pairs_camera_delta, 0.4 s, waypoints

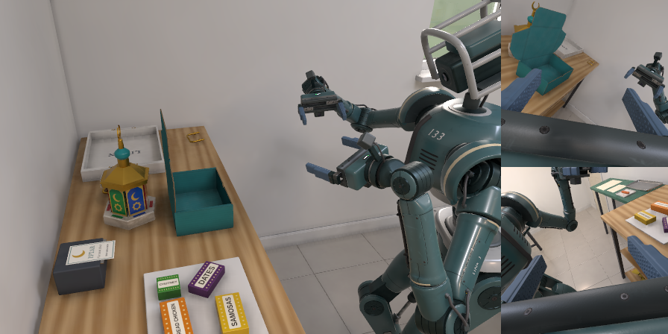R 226 -150 1266, 5 63 -78, -99 11 3, 110. L 180 -28 935, -60 -26 76, 75 -52 41, 110. Base. Camera 754, 0 -89 -45

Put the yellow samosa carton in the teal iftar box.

R: position x=-34 y=+40 z=+1 rotation rx=+18.8 ry=-7.2 rz=+1.1
